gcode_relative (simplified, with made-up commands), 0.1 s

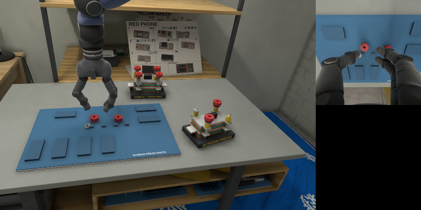R 836 30 84, -1 0 -100, -47 -88 1, 43, tips 0 -35 177, 15 31 178, -15 31 178. Base. Camera 170 296 522, 66 -54 -52, -60 -80 7

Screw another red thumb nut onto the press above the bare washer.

G91 G1 X2.7 Y3.4 Z-4.5 A0.2 B0.0 C1.3 S40.8
M100 (thumb) 0.0 2.7 0.4
